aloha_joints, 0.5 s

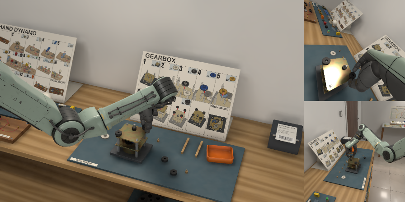R joints 51 35 72 38 -100 -73, 554 -389 982, 1 1 -100, 85 52 1, 16, tips 20 33 148, 21 81 150, 8 54 76, -13 52 68. Torso joints 736. Camera -777 -712 1944, 83 19 -53, 25 -97 4
[0.897, 0.618, 1.265, 0.665, -1.742, -1.281, 0.14, 0.020, 0.033, 0.148, 0.021, 0.081, 0.150, 0.008, 0.054, 0.076, -0.013, 0.052, 0.068, 0.736]

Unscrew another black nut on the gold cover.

[0.844, 0.414, 1.612, 0.413, -1.501, -0.632, 0.15, 0.020, 0.032, 0.148, 0.020, 0.081, 0.150, 0.008, 0.054, 0.086, -0.013, 0.049, 0.079, 0.736]
